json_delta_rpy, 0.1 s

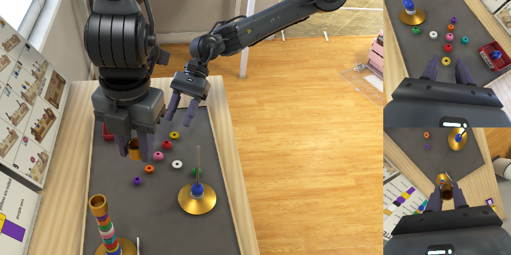R 572 -212 285, 0 0 -100, 67 74 0, 29. L 313 -35 56, 51 -60 -62, -76 -65 0, 43. Base. Camera 973 -292 738, -64 29 -71, 41 91 0

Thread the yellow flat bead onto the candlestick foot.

{"right": {"grip": 0.00}, "left": {"position": {"x": 5.0, "y": -6.1, "z": -7.0}, "rotation": {"roll": 0.0, "pitch": 0.0, "yaw": -0.2}}}
